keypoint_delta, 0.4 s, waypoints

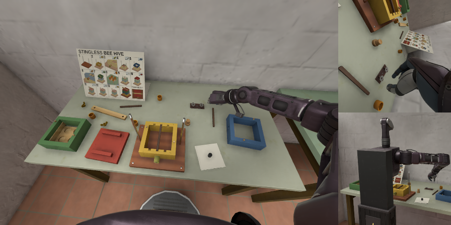R 236 518 455, 18 85 50, -97 7 22, 9, tips 12 24 104, 13 55 105, 6 37 62, -8 34 55, -18 33 50. Base. Camera 644, 0 80 60, 100 0 0

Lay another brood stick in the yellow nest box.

R541546483483508495474504493t500499500i500500500m500500500r500500500l500500500 B500500500
